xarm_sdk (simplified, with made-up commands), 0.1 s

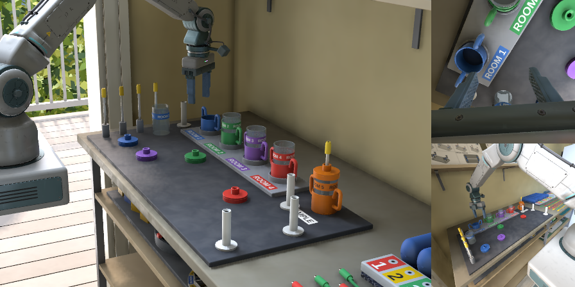R 638 223 155, 1 1 -100, -81 -59 -1, 73. Base. Camera -119 -1502 656, 40 86 -33, 91 -42 0
arm.set_servo_cartesian([638.0, 222.6, 154.7, -179.6, 0.0, -53.8])
arm.set_gripper_position(565)
base.move(0.0, 0.0, 0.0)

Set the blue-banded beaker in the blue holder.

arm.set_servo_cartesian([609.6, 269.1, 151.3, -179.5, 0.0, -61.8])
base.move(-0.1, 0.0, 0.0)
